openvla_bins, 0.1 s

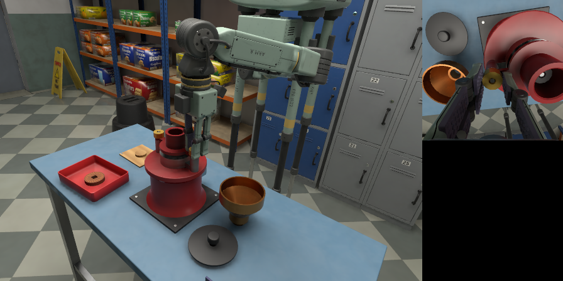R -39 15 637, -5 88 47, -67 -38 64, 26. Camera 512, 5 -88 -47

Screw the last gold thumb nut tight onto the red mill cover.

128 128 128 128 128 128 87
